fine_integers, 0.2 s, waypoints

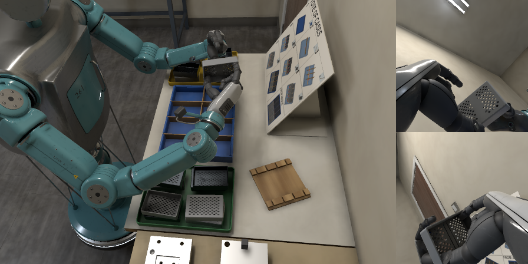R 591 -40 264, -22 98 -1, 88 20 43, 42, tips 16 4 124, 21 87 126, 5 35 74. L 576 17 268, 22 -98 -2, -1 2 -100, 52, tips 15 -1 125, 15 -92 126, 6 -43 73. Base. Camera 647 -716 826, -13 63 -76, 99 11 -8
59092,-3953,26434,-7662,-15863,-13689,4216,1638,410,12445,2052,8713,12601,540,3539,7435,57639,1727,26837,-2368,21264,-20896,5197,1504,-83,12459,1548,-9212,12554,612,-4348,7255,0,0,0

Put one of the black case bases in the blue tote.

58385,-4839,25575,-8187,-16596,-13208,5254,1557,-372,12339,2083,9279,12537,539,3600,7352,56480,4594,25829,-3101,22113,-20134,5204,1517,-96,12461,1554,-9206,12550,612,-4333,7396,9,0,0
